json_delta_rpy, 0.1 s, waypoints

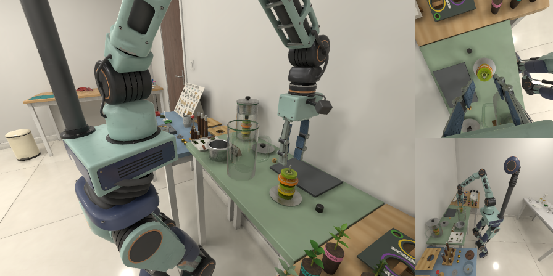R 339 -340 929, 1 0 -100, -94 34 -1, 52. Base. Camera -177 -501 1205, 65 64 -40, 69 -72 -3

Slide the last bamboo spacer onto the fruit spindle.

{"arm": {"position": {"x": 26.2, "y": 17.2, "z": 35.0}, "rotation": {"roll": 0.4, "pitch": -0.1, "yaw": -0.1}, "grip": 0.22}, "base": {"forward": 0.1, "left": -0.6, "turn_left": 0.0}}
